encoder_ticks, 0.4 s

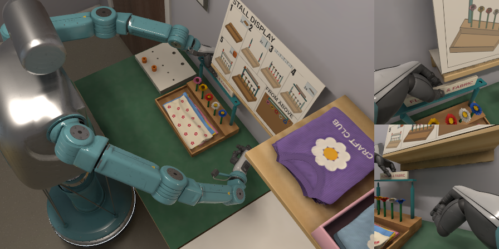R joints 66 48 -107 36 40 58 91, 598 -381 111, 32 77 -56, 88 -2 48, 0, tips 21 44 80, 18 47 124, 6 44 75. L joints 87 -2 -85 46 65 -40 69, 672 -110 238, 1 -57 -82, -100 -3 1, 3, tips 15 -36 125, 22 -54 126, 5 -55 125. Torso joints 314. Base. Camera 61 -820 1399, 28 42 -86, 85 -53 2
2794,2596,828,2458,2506,2703,3086,0,21,44,80,18,47,124,6,44,75,3043,2023,1083,2577,2785,1588,2838,3,15,-36,125,22,-54,126,5,-55,125,314,0,0,2048

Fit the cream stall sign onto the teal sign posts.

2794,2597,829,2459,2506,2703,3085,0,21,44,80,18,47,125,6,44,75,3038,2021,1082,2573,2782,1594,2837,0,17,-53,119,20,-42,121,5,-49,122,314,0,0,2048
